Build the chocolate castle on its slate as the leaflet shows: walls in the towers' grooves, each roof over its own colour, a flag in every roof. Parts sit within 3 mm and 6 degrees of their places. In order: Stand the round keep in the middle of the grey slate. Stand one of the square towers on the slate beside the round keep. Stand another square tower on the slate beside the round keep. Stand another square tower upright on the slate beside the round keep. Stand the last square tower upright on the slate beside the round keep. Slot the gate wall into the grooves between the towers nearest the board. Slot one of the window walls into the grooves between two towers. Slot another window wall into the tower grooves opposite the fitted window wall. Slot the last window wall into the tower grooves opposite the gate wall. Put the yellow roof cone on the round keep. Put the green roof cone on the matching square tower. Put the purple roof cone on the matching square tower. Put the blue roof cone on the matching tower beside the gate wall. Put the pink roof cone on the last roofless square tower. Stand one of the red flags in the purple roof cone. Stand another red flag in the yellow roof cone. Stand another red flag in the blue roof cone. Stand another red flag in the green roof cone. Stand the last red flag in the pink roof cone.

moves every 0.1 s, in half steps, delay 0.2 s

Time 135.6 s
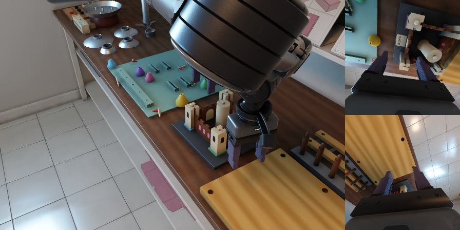C538 R535632378500600500404500471057e512525318 L514649486501600500553500415076e512542553

L448546570500500500500
L461550554e442526547
L473550539e449532531
L485546521e472526511
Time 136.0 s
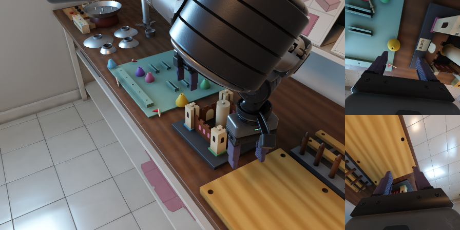C538 R535632378500600500404500471057e512525318 L501660504501600500553499415076e500546566

L497540509e489520498
L500526500e498512494
L499514498
L500506500
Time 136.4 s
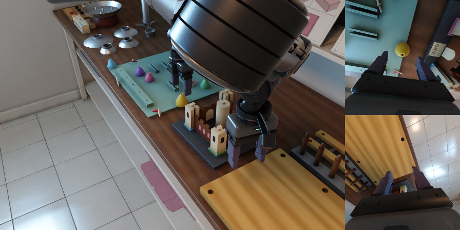C538 R535632378500600500404500472057e512525318 L499668507501600500553499415076e496550567

hold
L500500500
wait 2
L500508500
L500516500
